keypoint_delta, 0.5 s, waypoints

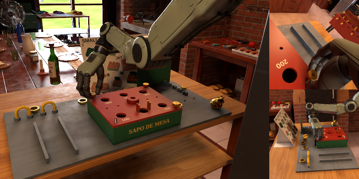R -160 410 908, 0 100 0, -64 0 -77, 30, tips 19 31 148, 31 80 150, 8 81 150, -13 48 79. Base. Camera 522, 1 39 92, 100 -3 0

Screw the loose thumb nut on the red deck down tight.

R499502500492499489509499511t500507500i499492500m500491499r500501500 B500500500
